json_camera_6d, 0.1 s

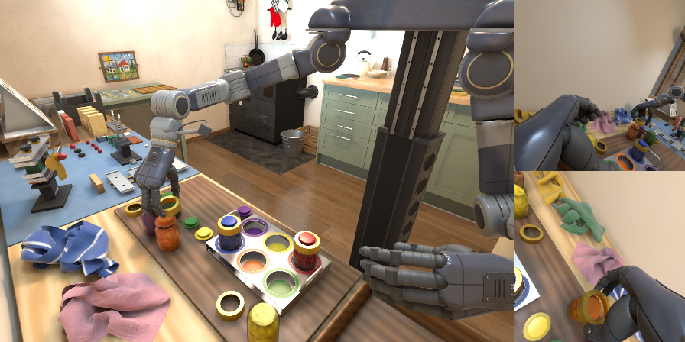R -218 80 654, 5 82 57, -36 54 -76, 50, tips 15 14 125, 24 78 125, 6 78 125, -10 42 56, -22 41 51. L 189 118 389, -60 1 80, 80 3 60, 77, tips 15 -1 124, 21 -93 126, 4 -92 125, -13 -93 122, -28 -94 107. Base. Camera 524, 0 -88 -47
{"right": {"position": [-0.218, 0.080, 0.654], "rotation": [0.932, 0.170, -0.321, -0.360, 0.544, -0.758], "gripper": 0.050, "thumb": [0.015, 0.014, 0.125], "index": [0.024, 0.078, 0.125], "middle": [0.006, 0.078, 0.125], "ring": [-0.010, 0.042, 0.056], "little": [-0.022, 0.041, 0.051]}, "left": {"position": [0.189, 0.118, 0.389], "rotation": [0.024, -0.999, 0.024, 0.802, 0.034, 0.596], "gripper": 0.077, "thumb": [0.015, -0.001, 0.124], "index": [0.021, -0.093, 0.126], "middle": [0.004, -0.092, 0.125], "ring": [-0.013, -0.093, 0.122], "little": [-0.028, -0.094, 0.107]}, "base": [0.000, 0.000, 0.000]}

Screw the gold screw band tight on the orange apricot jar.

{"right": {"position": [-0.228, 0.085, 0.646], "rotation": [0.965, 0.127, -0.230, -0.261, 0.580, -0.772], "gripper": 0.035, "thumb": [0.017, 0.049, 0.116], "index": [0.022, 0.060, 0.122], "middle": [0.006, 0.060, 0.120], "ring": [-0.011, 0.042, 0.057], "little": [-0.021, 0.041, 0.051]}, "left": {"position": [0.189, 0.118, 0.389], "rotation": [0.025, -0.999, 0.024, 0.802, 0.034, 0.596], "gripper": 0.076, "thumb": [0.015, -0.001, 0.124], "index": [0.021, -0.093, 0.125], "middle": [0.004, -0.092, 0.125], "ring": [-0.013, -0.092, 0.122], "little": [-0.027, -0.094, 0.108]}, "base": [0.000, 0.000, 0.000]}
